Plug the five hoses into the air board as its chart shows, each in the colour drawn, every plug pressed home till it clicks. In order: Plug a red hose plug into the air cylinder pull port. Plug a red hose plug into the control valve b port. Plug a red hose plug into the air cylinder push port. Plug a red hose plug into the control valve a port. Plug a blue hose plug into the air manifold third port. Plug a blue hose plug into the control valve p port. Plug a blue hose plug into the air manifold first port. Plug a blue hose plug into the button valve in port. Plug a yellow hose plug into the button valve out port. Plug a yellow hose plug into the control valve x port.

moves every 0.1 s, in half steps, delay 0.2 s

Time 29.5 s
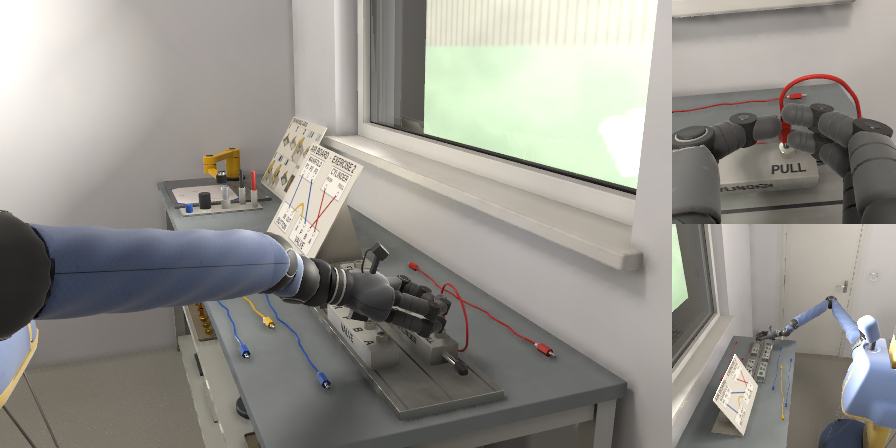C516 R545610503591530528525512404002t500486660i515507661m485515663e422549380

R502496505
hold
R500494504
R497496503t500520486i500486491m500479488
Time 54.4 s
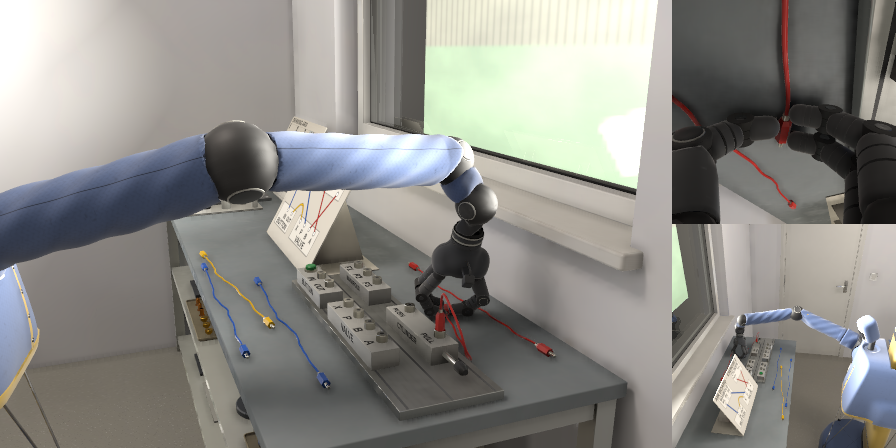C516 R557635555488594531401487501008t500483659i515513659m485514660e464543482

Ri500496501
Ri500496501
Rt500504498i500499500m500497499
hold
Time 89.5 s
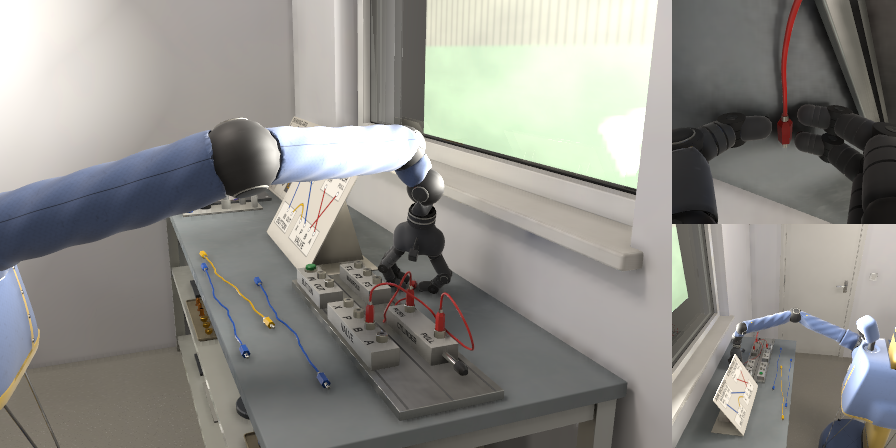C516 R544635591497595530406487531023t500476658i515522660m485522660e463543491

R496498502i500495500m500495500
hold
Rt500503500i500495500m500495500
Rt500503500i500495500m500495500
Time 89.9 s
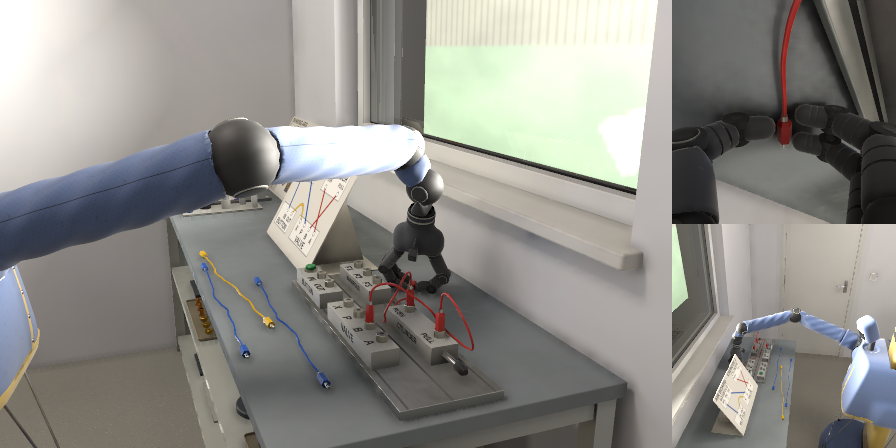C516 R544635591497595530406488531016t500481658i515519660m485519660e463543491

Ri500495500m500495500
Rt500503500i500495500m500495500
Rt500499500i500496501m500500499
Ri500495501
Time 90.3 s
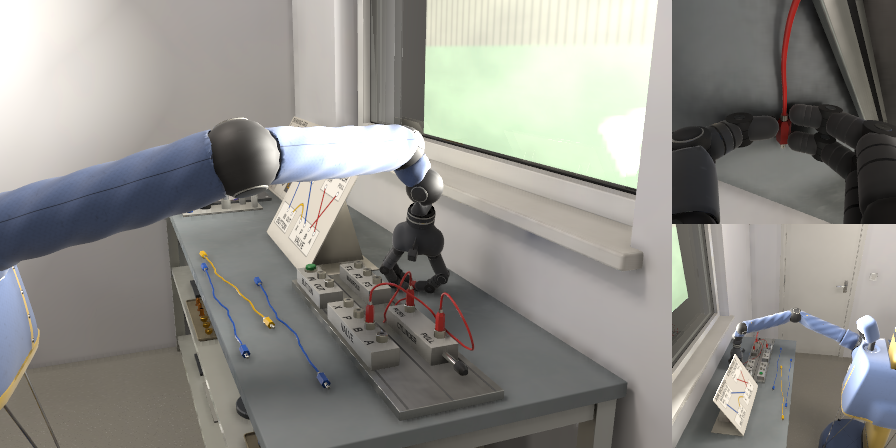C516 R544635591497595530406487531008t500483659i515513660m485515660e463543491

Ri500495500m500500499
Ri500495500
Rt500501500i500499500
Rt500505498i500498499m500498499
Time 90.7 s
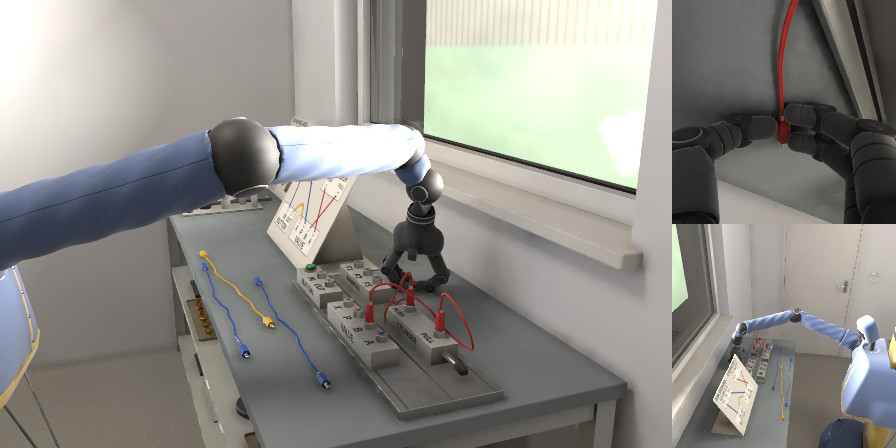C516 R544635591497595530406487531007t500482659i515508660m485514660e463543491

hold
hold
hold
hold
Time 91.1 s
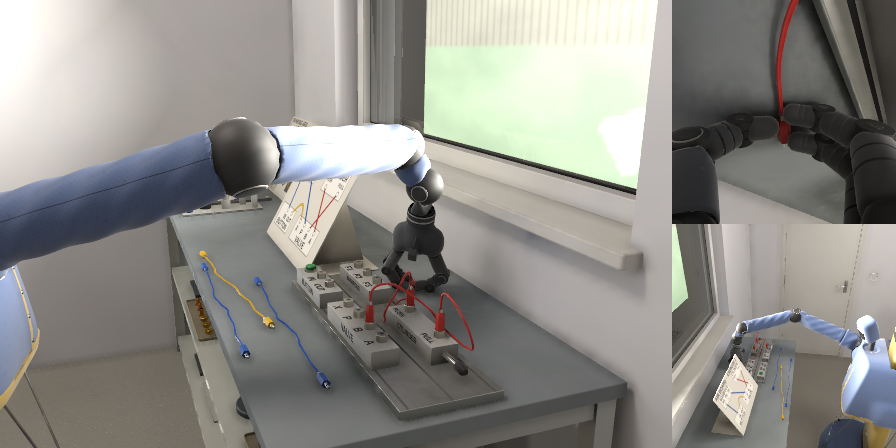C516 R544635591497595530406487531005t500483658i515508660m485515660e463543491

Rm500497499
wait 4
R498482501
R496462500499500498500
R488440499498498496500
R479430492498494495500t500504498i500497499m500497499
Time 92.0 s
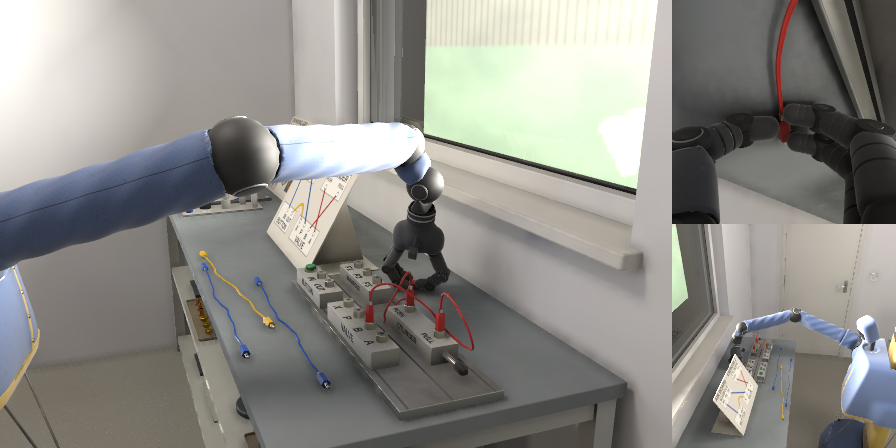C516 R544633591497595530406488531005t500484658i515508660m485514660e463542491

R466430478492484486500t500505498e478438477
R457438463485474476500i500496498m500496498
R451450454482468471500t500506497m500495498
R453458449481464469500i500495498
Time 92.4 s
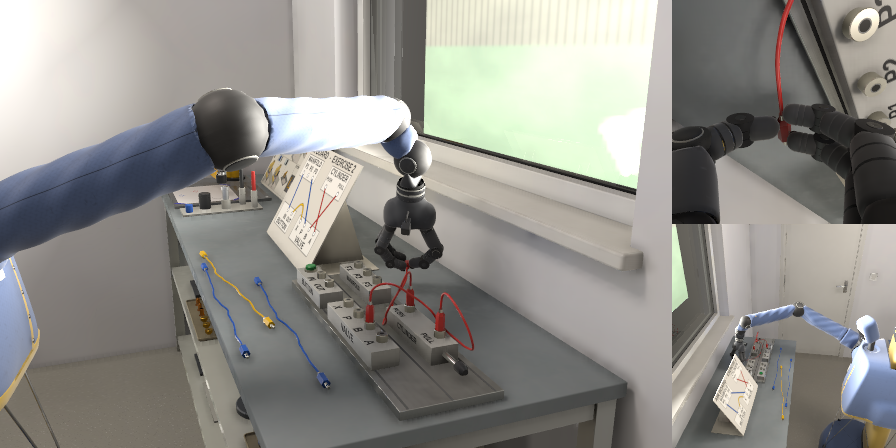C516 R539619587503597525403497523005t500484659i515508660m485514660e459531487

R454468446480464470500t500507496i500495497m500494498
R451472445480464470500i500494497
R452472443480464470500t500508496
R453474440480464470500i500493497m500493497e460444441
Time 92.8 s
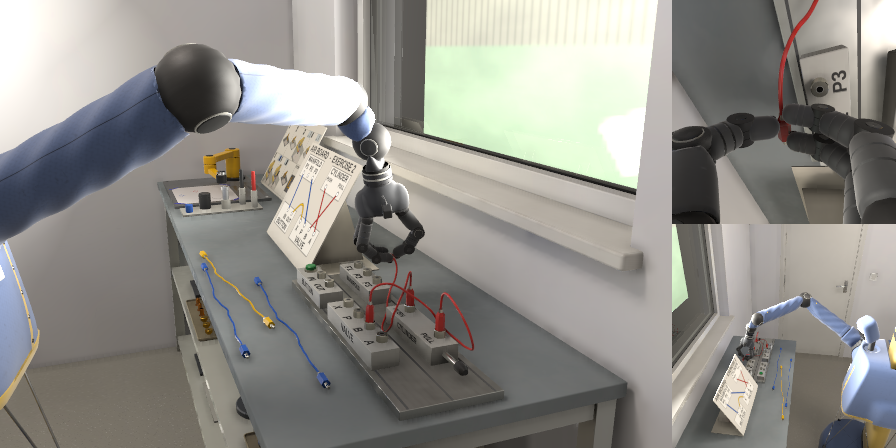C516 R530611575521597515402522496004t500484659i515508660m485514660e452516473

R455476439480464470500t500509495e458450442
R458478438480464470500t500510494i500493496m500492496e460458437
R463480433481464469500e460466432
R467482432481466469500t500511494i500492496m500491496
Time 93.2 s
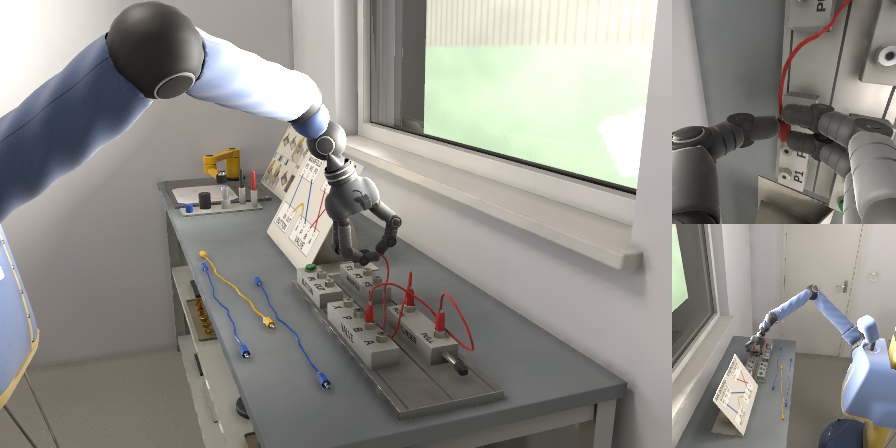C516 R520606561541591509416541465004t500484659i515507660m485514660e443503459

R470484430481466469500
R474484428480466470500t500512493i500491495
R478486427480464470500t500513492m500490495e477526396
R482488427481464469500e479546382
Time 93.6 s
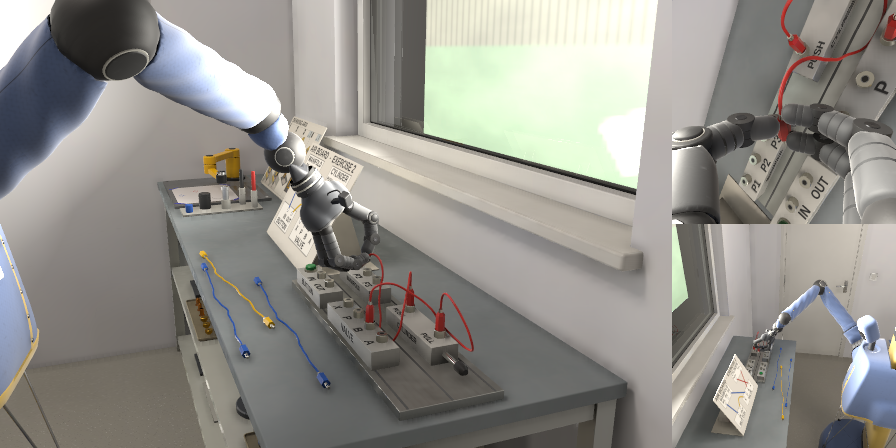C516 R514603545559580510440552439003t500484660i515507660m485513660e434496443

R485490423481466469500t500514491i500490494m500489495
R486490425481466469500
R487490429482466471500t500515490i500489493m500488494
R489490432483468473500e452570370
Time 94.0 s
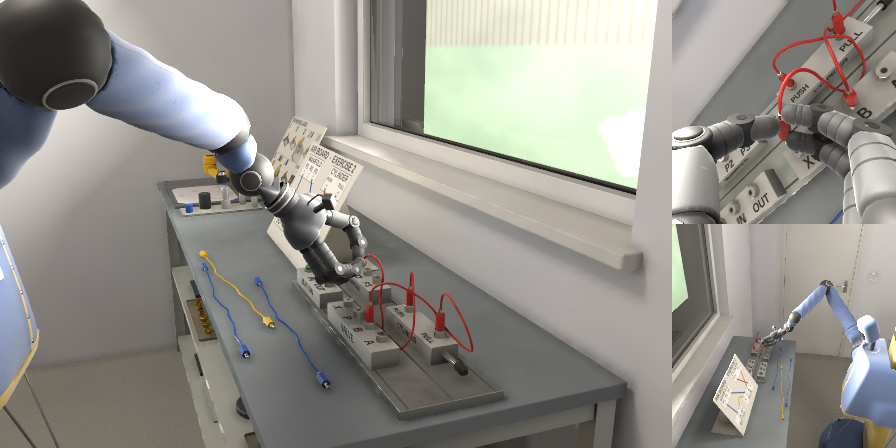C516 R511600529573567517472551419003t500484660i515506660m485514660e427502420

R490492434486470474500t500516490i500488493m500487494e446580371
R491492441487472475500m500487493e444590376
R491490442487472475500t500517489m500486493e436600380
R494492443487472475500t500518488i500487492e429610383
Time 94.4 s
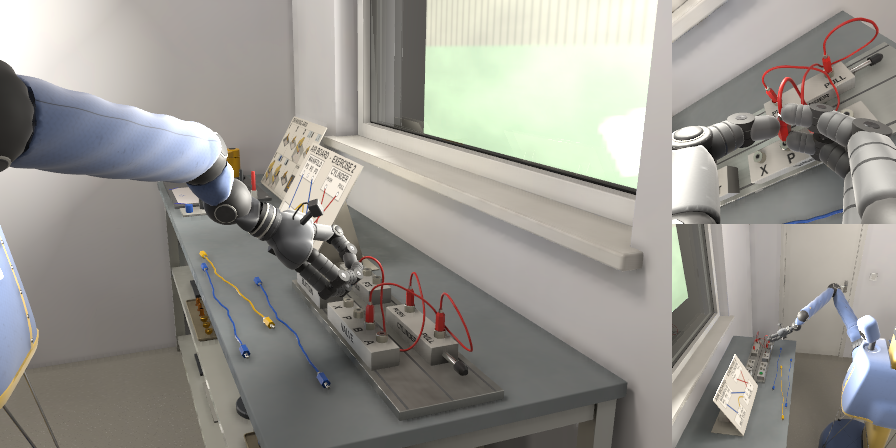C516 R509598514580554527502543410003t500484660i515506660m485513660e417515393

R495494445487474477500e426614391
R499496445489472476500t500519487m500485492e422620401
R511504447488470473500e419622409
R521512449485470472500t500520487i500486491m500484492
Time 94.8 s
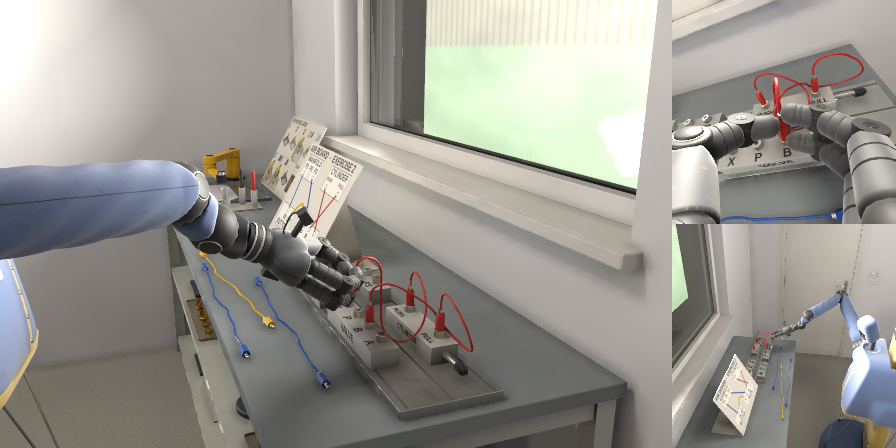C516 R508597502581544538526531409003t500484660i515506660m485513660e403536370

R536524477487474475500
R550534513492478482500
R546534529495486489500t500521485i500484490m500483491
R534526526e532520512
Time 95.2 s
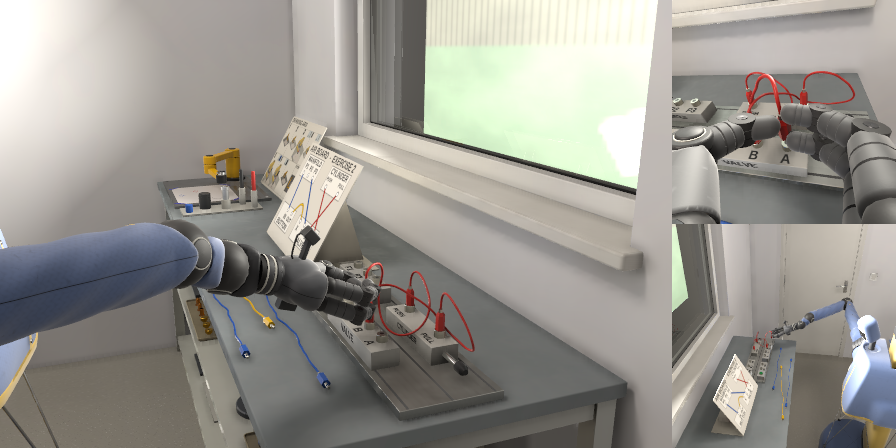C516 R515602495579534550548515414002t500485661i515506661m485513660e392555357

R516512515t500522484i500484489m500482490
R505504506502500499500t500521485i500485490m500483491
hold
Rt500517488i500488492m500486493
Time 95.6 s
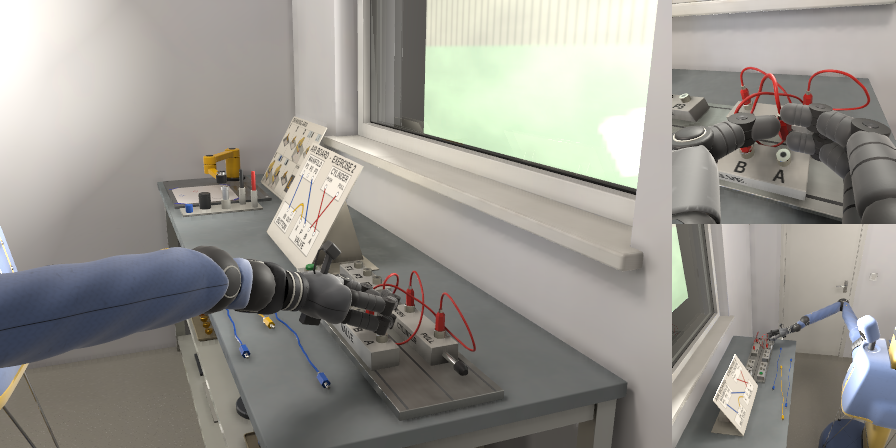C516 R521607499579532553552512415002t500485661i515506661m485513660e398558360

hold
hold
R498496501
R498494501
R498494501
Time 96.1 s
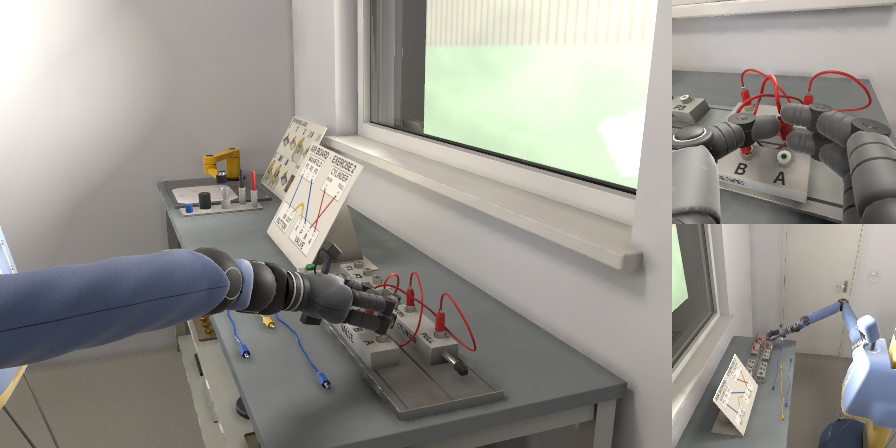C516 R522607499579532553552512416002t500485661i515506661m485513660e398558360

hold
hold
R494502501498500505500
R489506500497500512500e500500500
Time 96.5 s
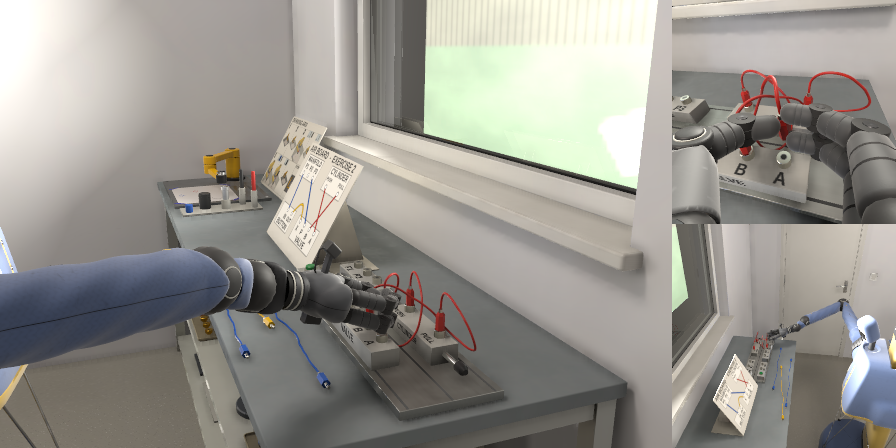C516 R522606499579532553552512416002t500485661i515506661m485513660e398558360

R489506500496500515500t500518488i500487492m500485493e503502501
R489508500493500514500m500486493e506500504
R492508501495500509500t500519487m500485492
R496508502t500521485i500485490m500483491
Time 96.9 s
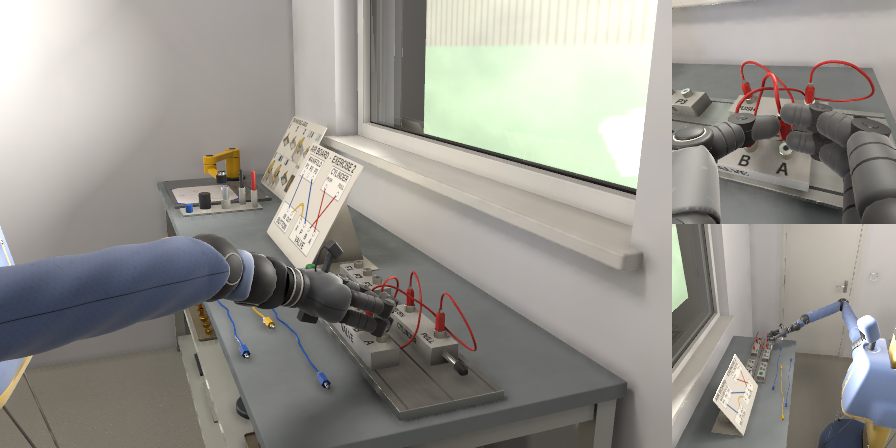C516 R520609499575540552551515415002t500484661i515506661m485513661e399558360

R502510504t500518488i500487492m500486493
R504510505t500517488i500488492
R502508504
R498508501
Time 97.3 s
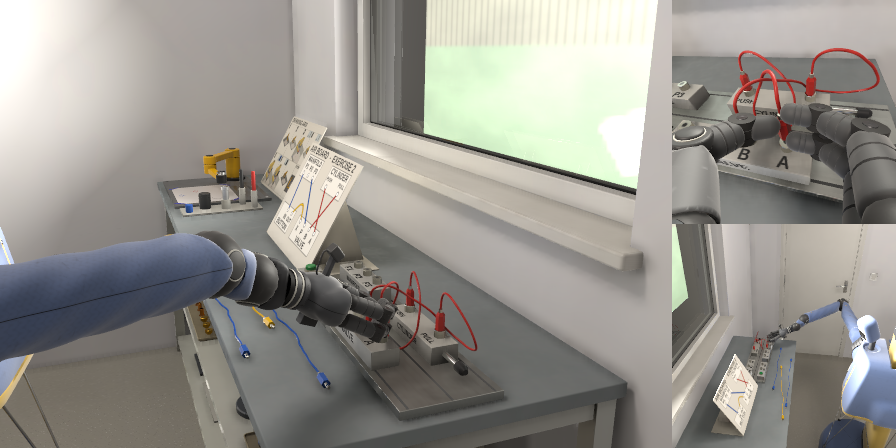C516 R520612499574542552551515415002t500484661i515506661m485513661e400558361

Rt500518488i500487492m500485493
Rt500520486i500486491m500484492
Rt500522485i500484490m500483491
Rt500523484i500484489m500482490
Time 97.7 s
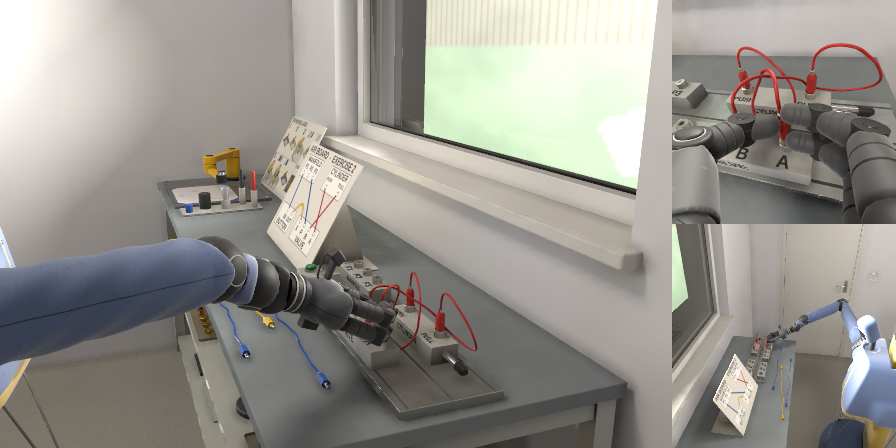C516 R520613499574542552551515415002t500484661i515505661m485513661e400558361

R497502499
R498508501i500483489
R498514501
R498518501
R500518500
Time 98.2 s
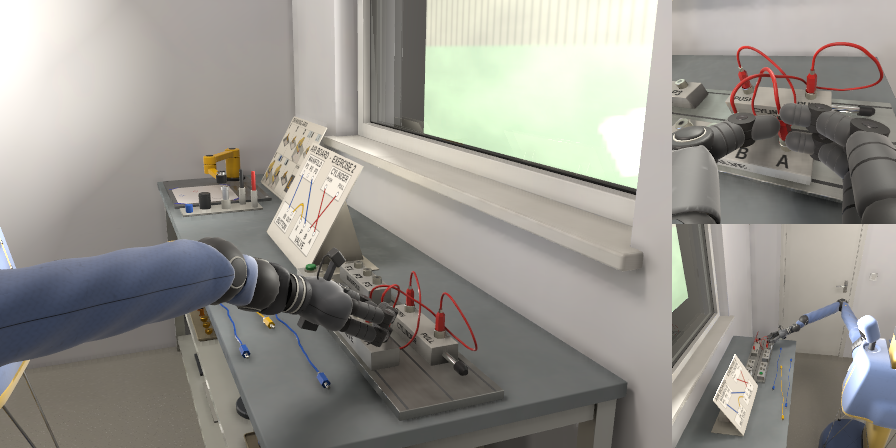C516 R520613499574542552551515415002t500484661i515505661m485513660e401559361

R500518500
hold
hold
R500518500
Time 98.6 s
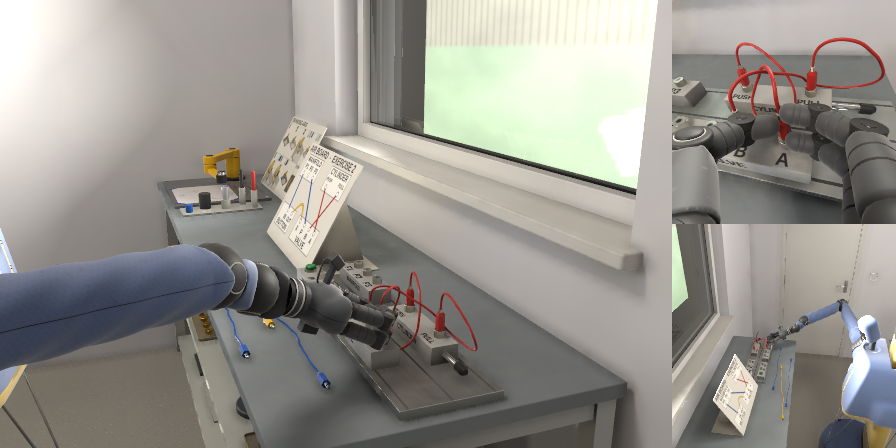C516 R520614499575541552551515415002t500484661i515505661m485512660e401559361

R500522500
hold
R498514501
hold
hold
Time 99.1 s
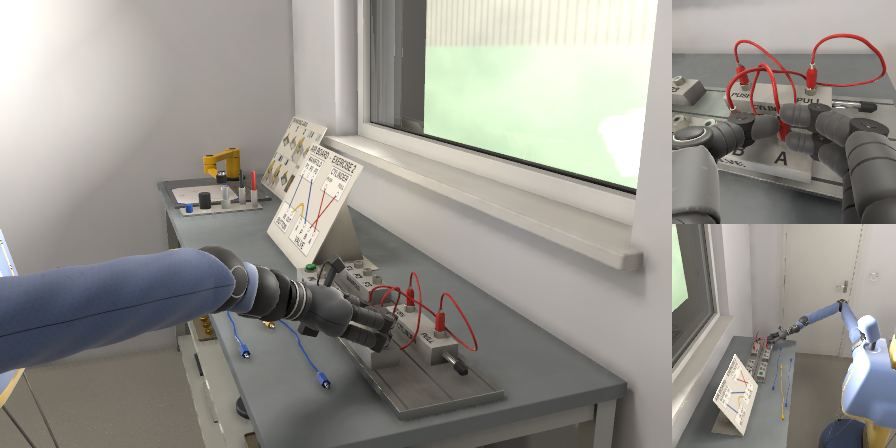C516 R520615499575541552551515415002t500484661i515505661m485512660e401560361

R498512501t500521485i500487490m500484492
R498510501t500512491i500497495m500492496
R498506501t500501496i500508498m500502499
R498500501t500497497i500512499m500505500
R489492496t500496498i500513500m500506500
R477482488i500511502m500505501
R464468479500500500500i500504501m500502501
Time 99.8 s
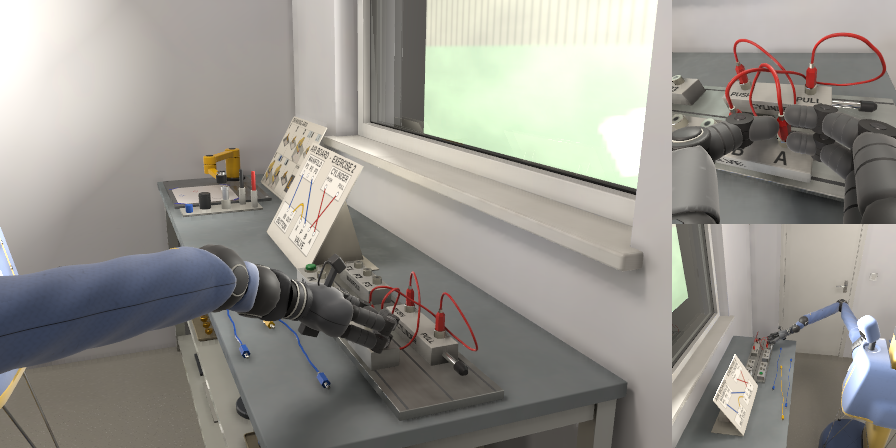C516 R520616499574542552551515415008t500483658i515512659m485515659e401560361

R458460475498500501500t500500501
R450462477491494504500t500501500i500498500e453500475
R446464483481488506500t500501500
R447470494471482509500i500499500
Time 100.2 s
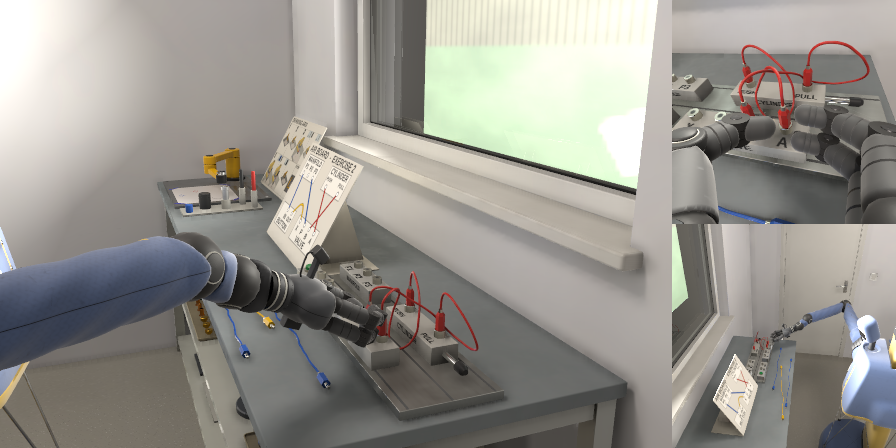C516 R512609494574543552551514415016t500480659i515519660m485518660e393562357

R450478505463478515500
R451484513459476516500
R452488520458474515500
R451492522456474515500e542412549
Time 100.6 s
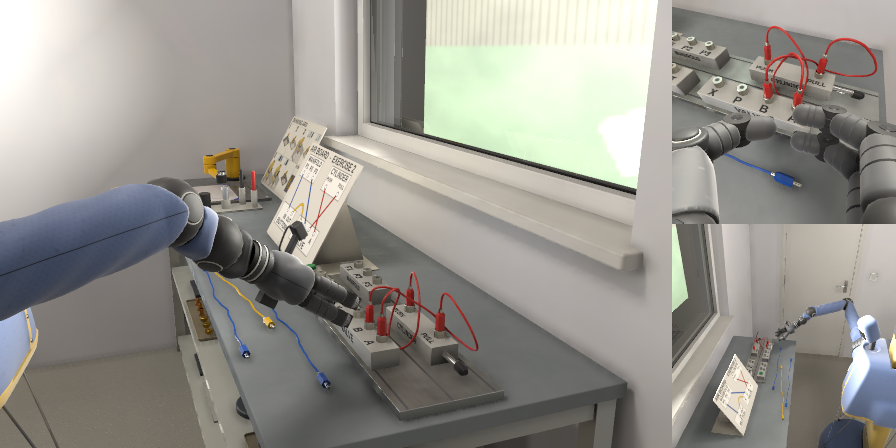C516 R501605493563559550562500422014t500481658i515518660m485518660e390556356

R452494524457476517500e545402561
R453496528457476517500e549402568
R454498530457474517500e551404578
R453498532457474517500e551402587
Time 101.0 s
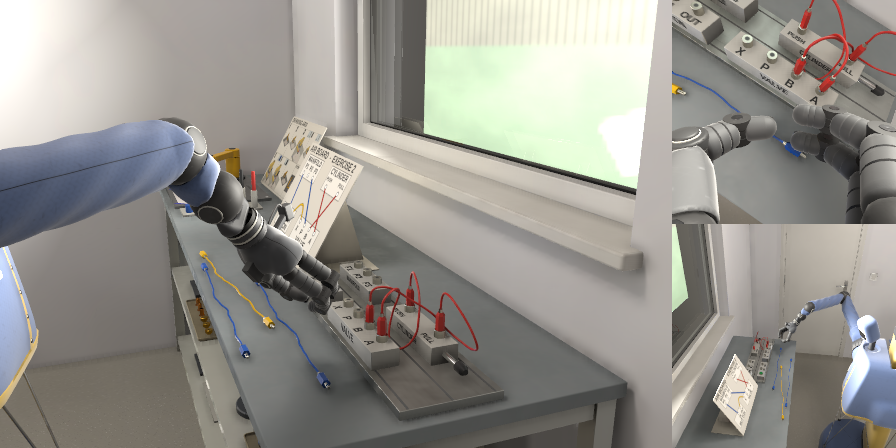C516 R490604497548579539576486437014t500481658i515518660m485518660e398538366

R453500532456476515500e550404596
R453502532458476515500e549408603
R453504532458474515500
R455506531457474517500
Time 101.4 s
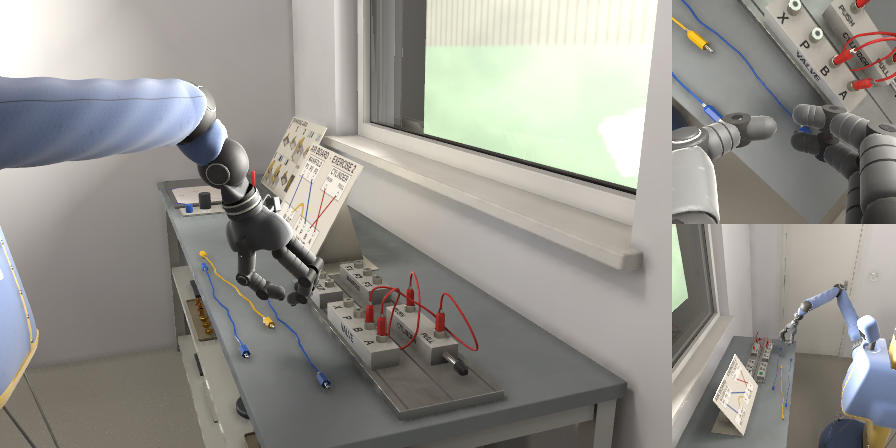C516 R480605502533592521588478458014t500481658i515518660m485518660e408518383

R457510531459476516500
R465510525470482511500
R476506515479488507500e518468564
R483504510485490507500e508468556
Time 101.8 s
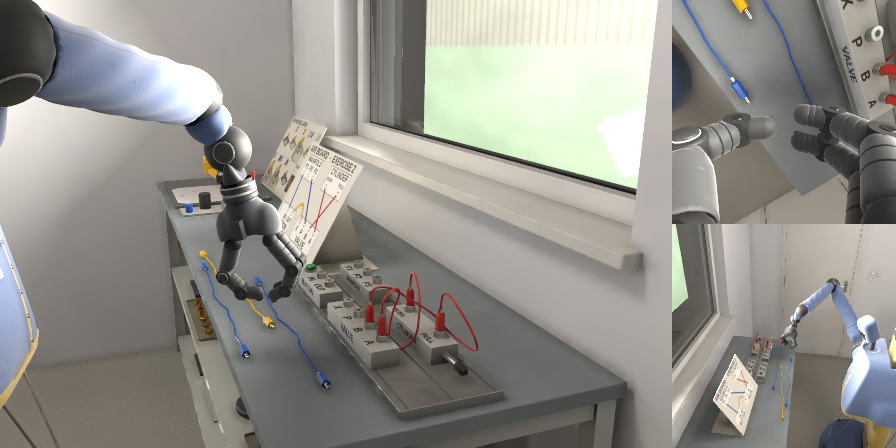C516 R471607508521598498596479481014t500481658i515518660m485518660e417500408

R484506514485492507500e498456563
R484506518485492505500e474422587
R482506515485490505500e444392609
R481504511486490504500e433392618
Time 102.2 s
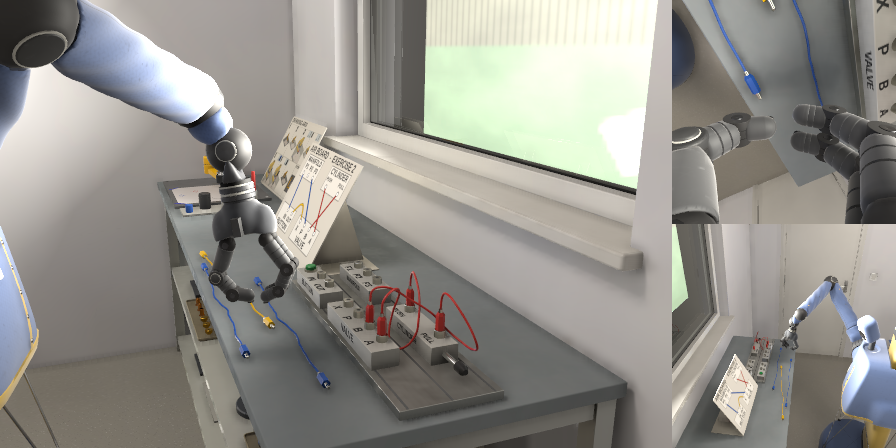C516 R467609510517598487598482490014t500481658i515518660m485518660e419492422

R482508508486492504500e436408626
R482512508485492507500e446428628
R481514511485492507500e463452611
R477514513488492503500e489480577
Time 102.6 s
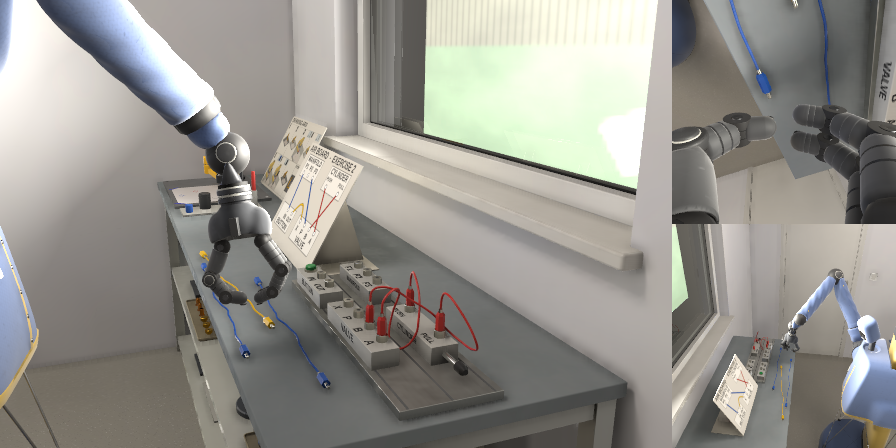C516 R464611512515596477599484498014t500481658i515518660m485518660e406469449

R471522513493494503500e521510528
R471522513496496502500e537524499
R482514508498498501500e528518494
R494500505
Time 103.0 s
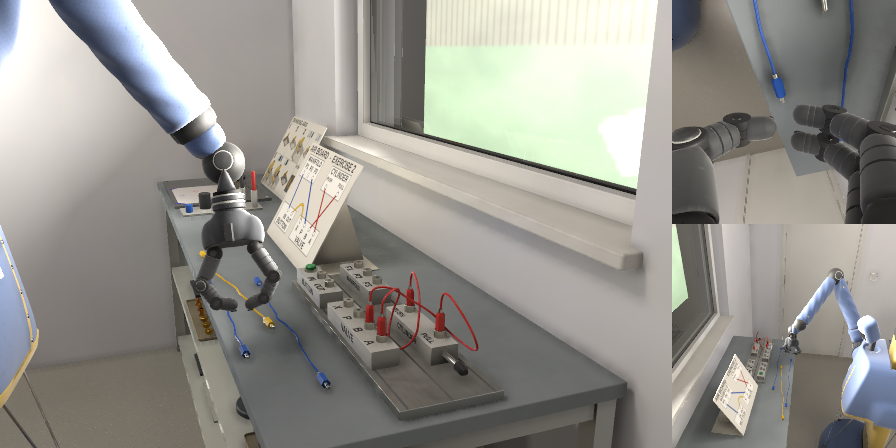C516 R459616514513595470599488505014t500481658i515518660m485518660e402463466

hold
hold
R500522509507500501500t500493500i500507500m500506499e546538457
R502548514514500502500e583576416
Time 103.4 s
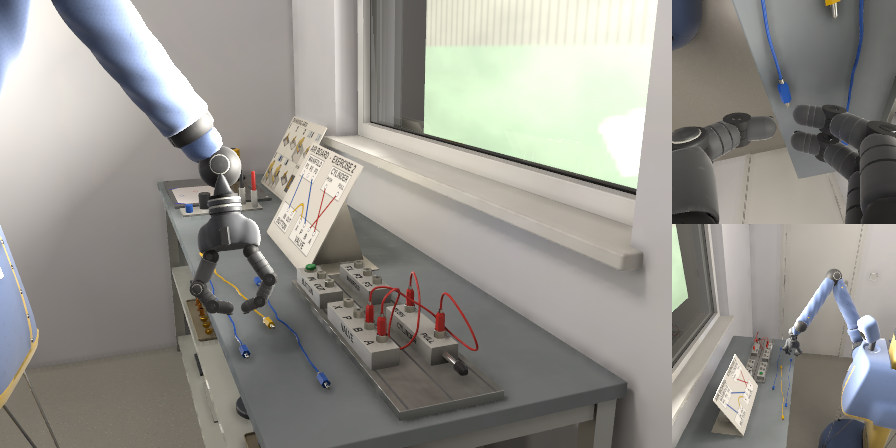C516 R457617515513594470599488505014t500481658i515518660m485518660e405465465

R503562512516498501500m500505500e593596405
R500558509515498500500t500498500e584596414
R497546508511500500500e570586437
R497536503e555570462
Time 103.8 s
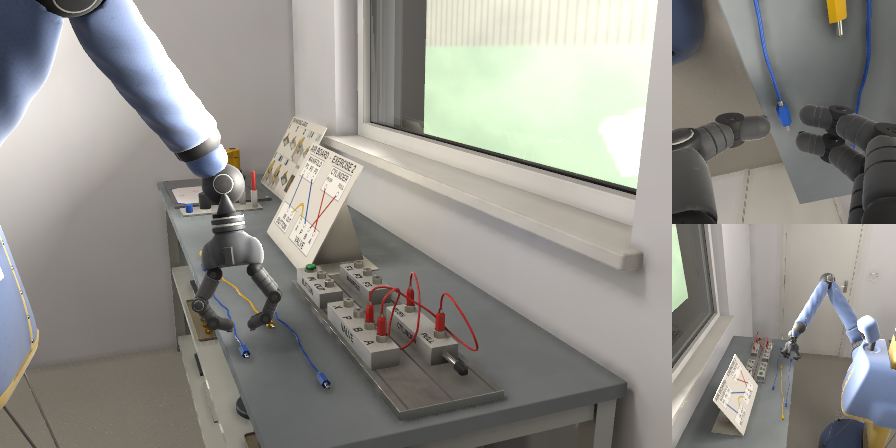C516 R458627517512597479599488505027t500474658i515524660m485523660e419478452

R497518503e530540484
Re513518494
R498496501
hold
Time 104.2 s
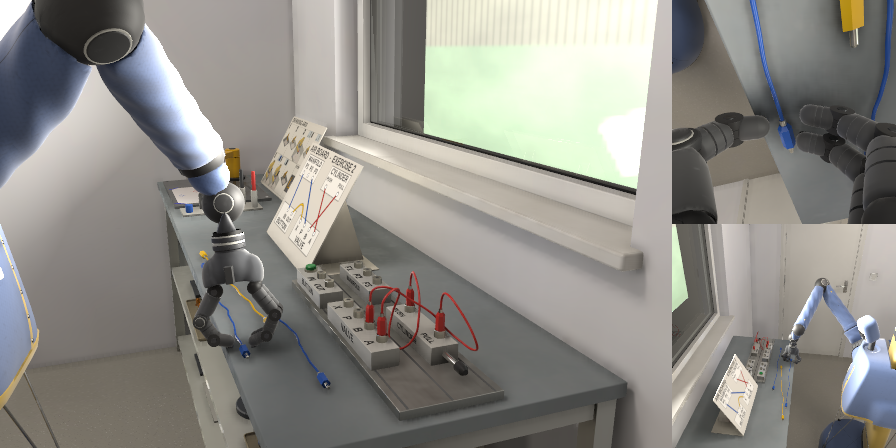C516 R458634518512598482599488505027t500474658i515524660m485524660e430492443

hold
hold
R499500503
R498504501
R498508501
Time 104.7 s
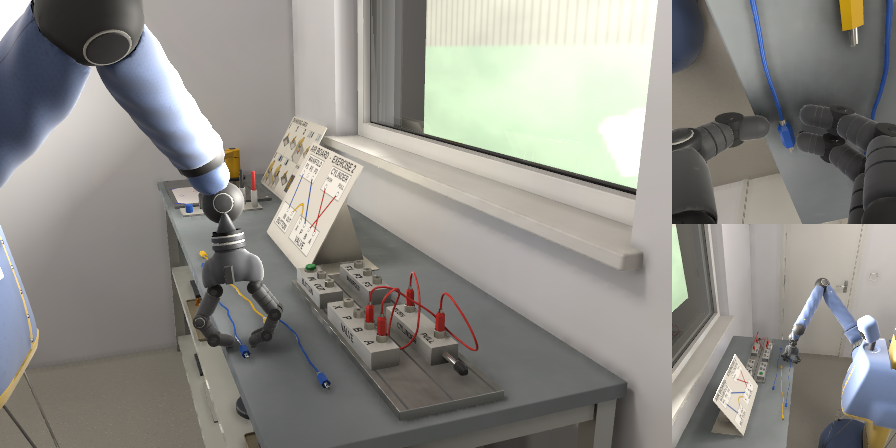C516 R458634518512598482599488505027t500474658i515524660m485524660e430492443

R496506502
hold
R498496501
hold
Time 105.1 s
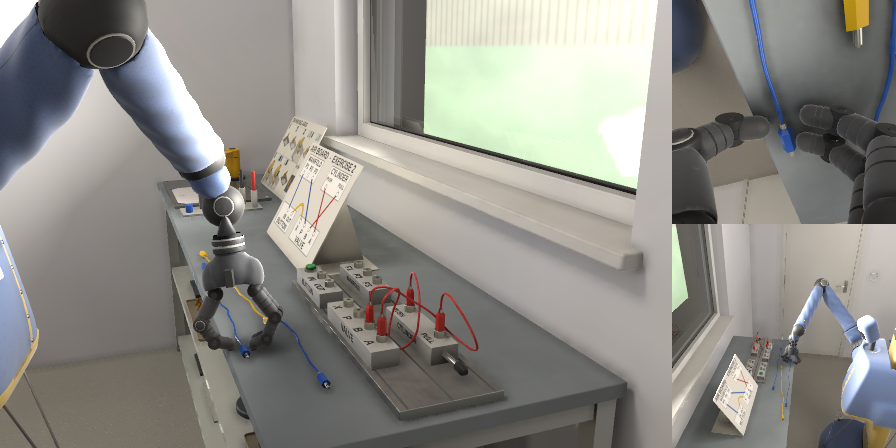C516 R458636518512598482599488505027t500475658i515524660m485524660e431493443

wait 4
R499494503t500506500i500495500m500495500
R499490503
Ri500495500m500495500
Rt500503500i500495500m500495500
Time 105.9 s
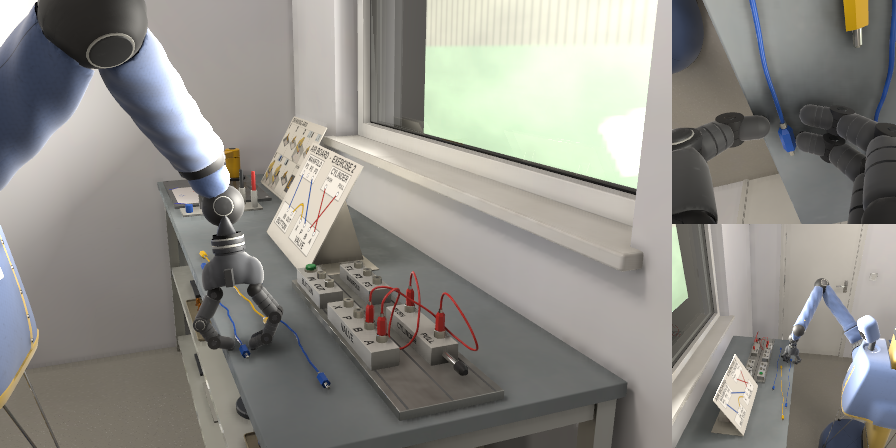C516 R458635518512598482599488505026t500475658i515524660m485523660e431493443

R498498501t500502500i500495500m500495500
Rt500502500i500495500m500495500
Rt500503500i500495500m500495500
Rt500504500i500495500m500495500
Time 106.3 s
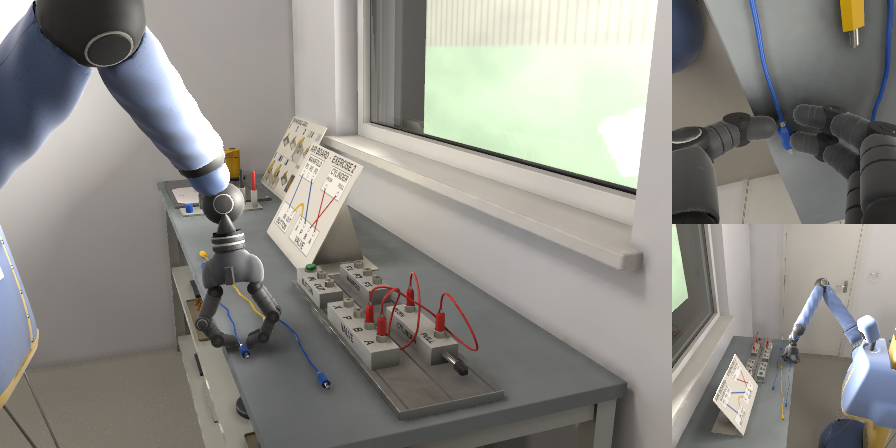C516 R458635518512598482599488505013t500481659i515517660m485517660e430492443

Rt500504500i500495500m500495500
Rt500499500i500495500m500500499
Ri500495500m500500499
Rt500503498i500499499m500496498
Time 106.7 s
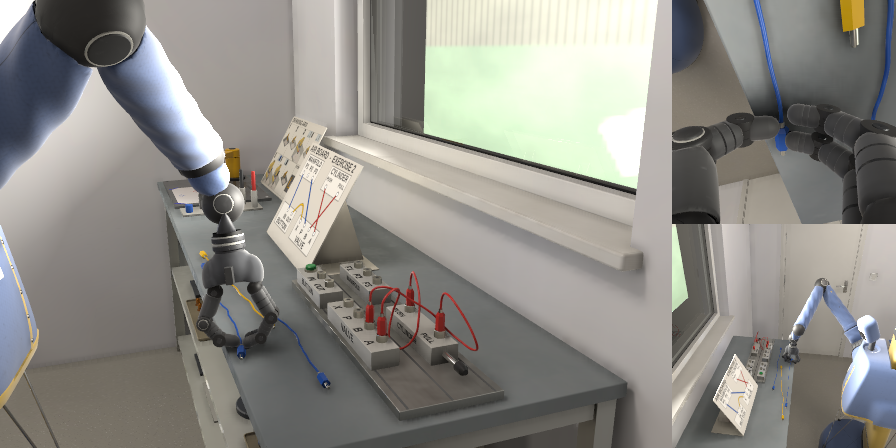C516 R458634518512598482599488505005t500484659i515512660m485512661e430492443

Rt500505498i500499499
Rt500504498
Rt500503499
Rm500495498
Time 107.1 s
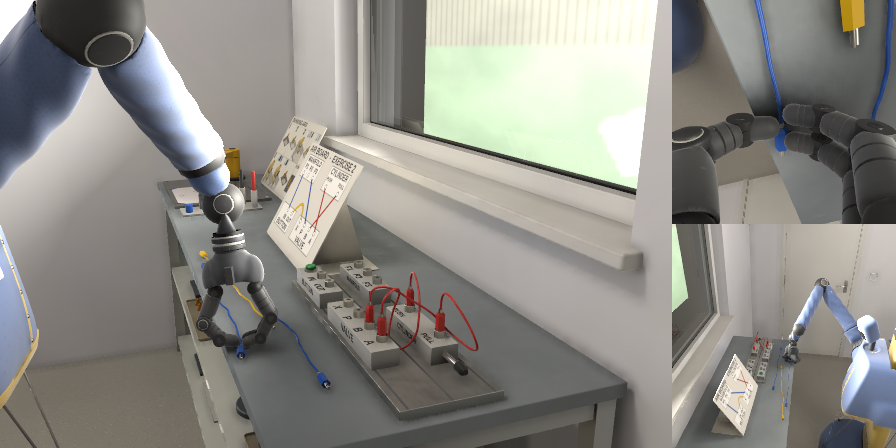C516 R458635518512598482599488505003t500484658i515508659m485512660e430492443

hold
hold
hold
hold
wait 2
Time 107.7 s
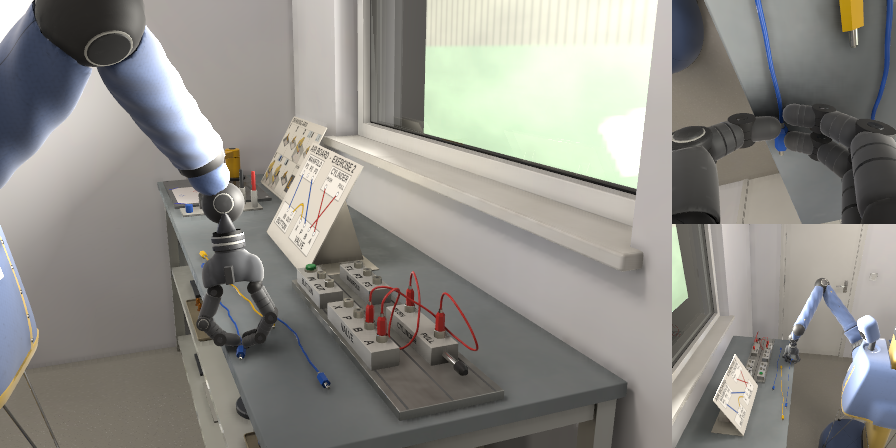C516 R458634518512598482599488505002t500485658i515508659m485511660e430492443

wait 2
Rt500501500m500497499
R498498501m500499500
Rt500499500i500501500m500501500
Rt500497500i500503500m500503500
Rt500496500i500504500m500504500
Rt500493500i500510500m500508500
Rt500493501i500512501m500509500
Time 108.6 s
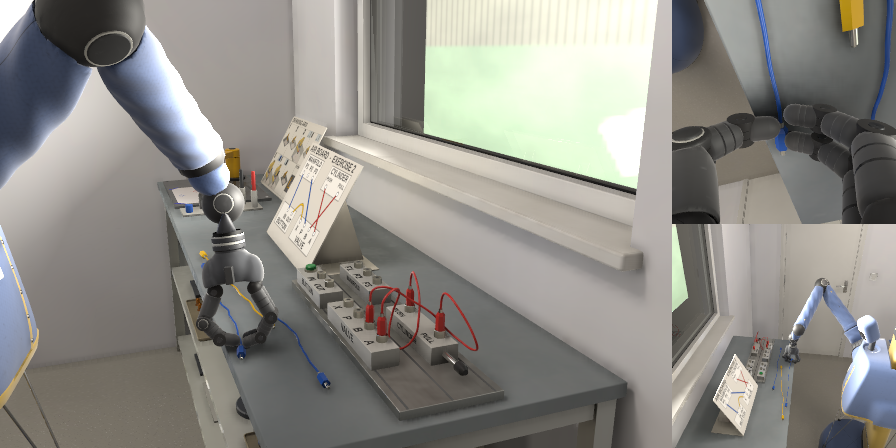C516 R458634518512598482599488505005t500484658i515510659m485513661e430492443

hold
hold
Rt500499500
hold
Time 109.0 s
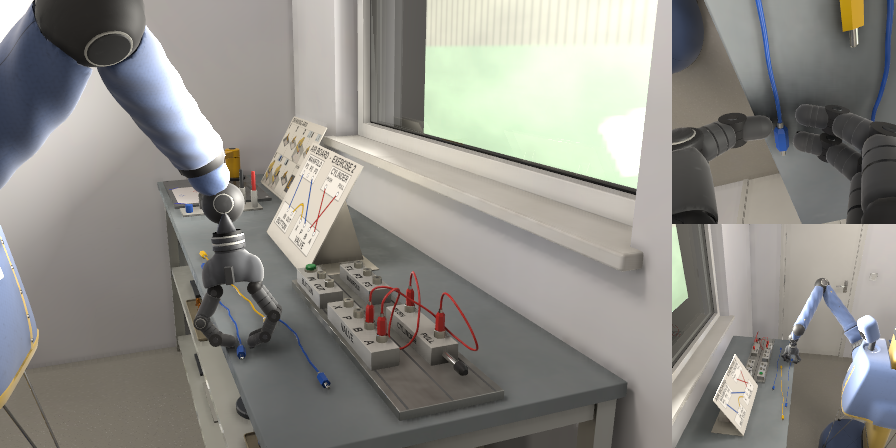C516 R458634518512598482599488505022t500477659i515521660m485521661e430492443

hold
R497496499498500501500
R497494497494500501500
R497494493490500498500
R496496491488500499500
R496498491488500499500
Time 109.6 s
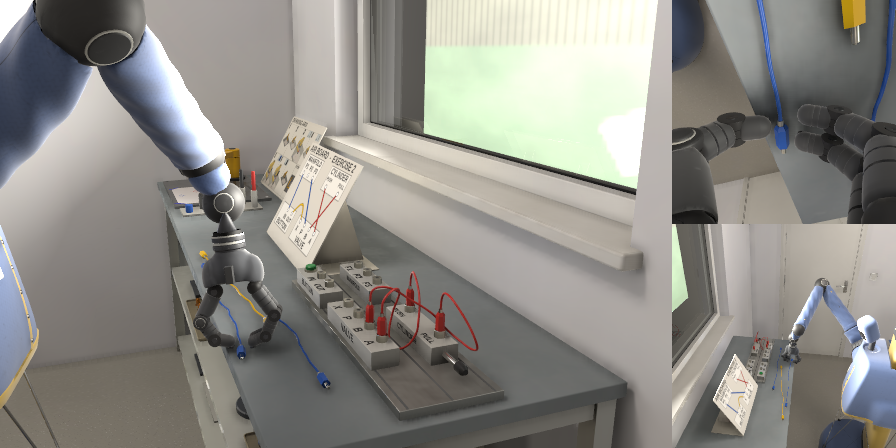C516 R458634517512597481599489505024t500476659i515522660m485522661e430492444

R499500492488500499500
R499502492489500500500
hold
R497498499497502499500
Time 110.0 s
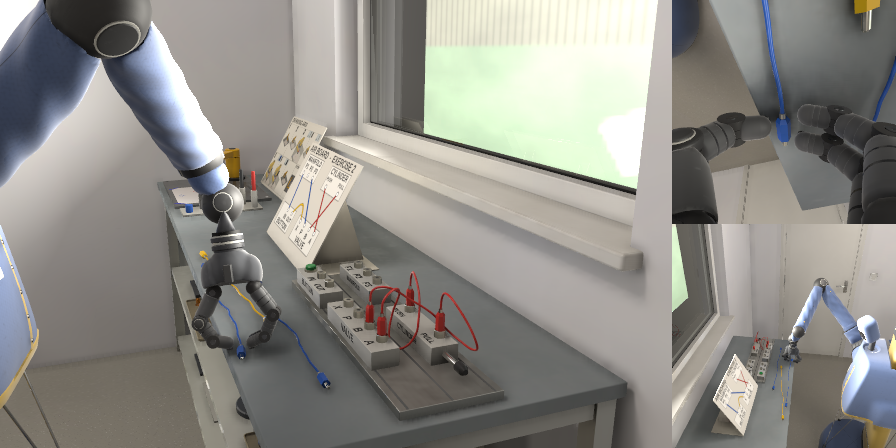C516 R458634515513595473599488506024t500476659i515522660m485522661e431490451

hold
hold
Rt500506500i500495500m500494499
hold
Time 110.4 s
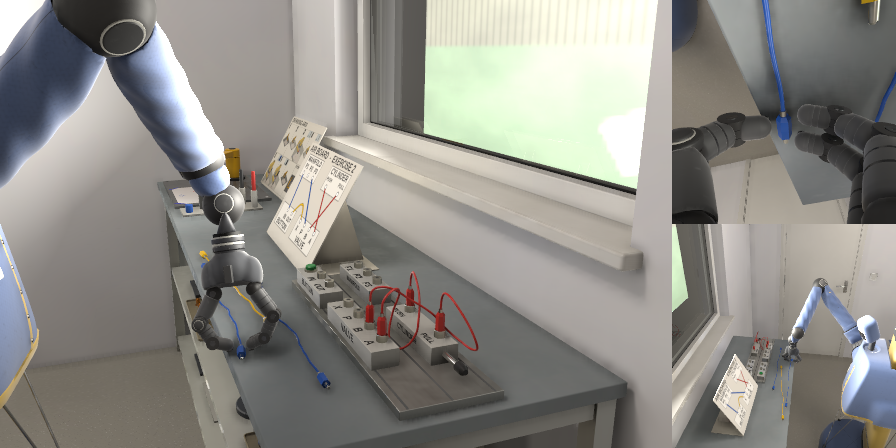C516 R458634514513594470599488505024t500476659i515522660m485522661e431490453

Ri500495500
Rt500503500i500495500m500495500
Rt500503500i500495500m500495500
Rt500503500i500495500
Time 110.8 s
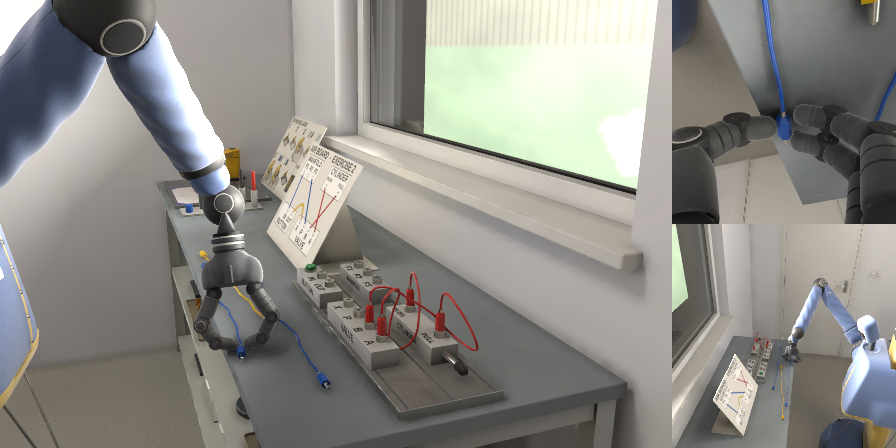C516 R458634514513594470599488505014t500481659i515518660m485517660e431490453

Rt500504500i500495500m500495500
Rt500499500i500495500m500501500
Rt500501499i500499499m500499500
Rt500508494i500494495m500494496
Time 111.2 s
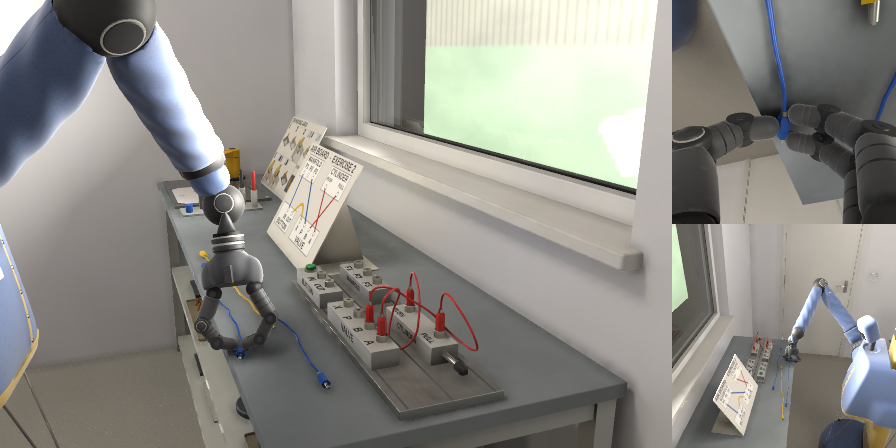C516 R458634514513594470599488505006t500484659i515512661m485513660e431490453

Rt500513492i500491494m500490494
Ri500491495
Rt500514492i500490495m500488494
Ri500491495
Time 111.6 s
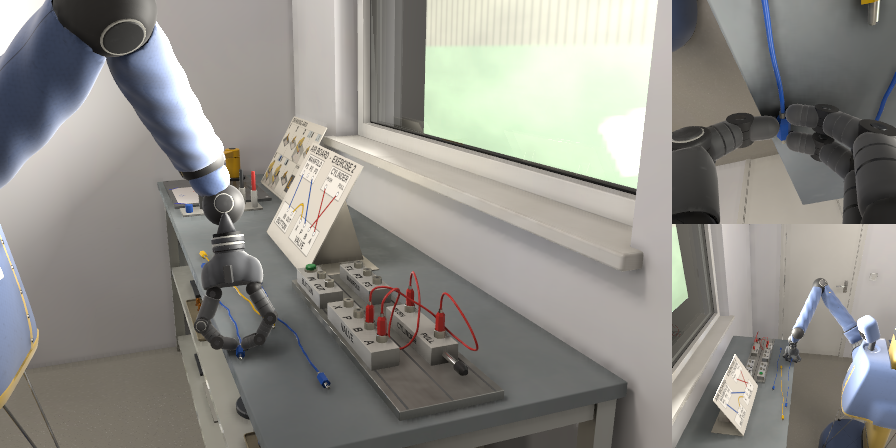C516 R458634514513594470599488505006t500484659i515511660m485513660e431490453

hold
hold
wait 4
R498482501
R499462503
